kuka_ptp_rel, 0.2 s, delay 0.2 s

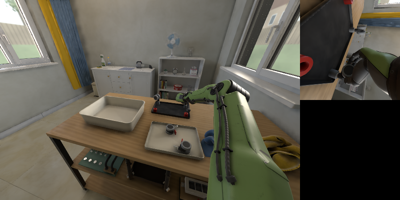R joints -52 122 61 -6 74, 582 -717 831, 21 -81 -54, 96 27 -4, 42, tips 13 18 124, 25 75 125, 5 76 124, -10 43 56. Torso joints 455. Base. Head -35 28. Camera 125 -53 1239, 73 -51 -47, -57 -82 0

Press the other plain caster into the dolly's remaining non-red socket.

PTP_REL {A1 0.11, A2 -0.05, A3 0.08, A4 -0.03, A5 -0.09}
GRIP(32.1)
SET_thumb({thumb_x -2.9, thumb_y -43.0, thumb_z 15.9})
SET_index({index_x 3.2, index_y 22.7, index_z 6.0})
SET_middle({middle_x 0.1, middle_y 20.0, middle_z 7.0})
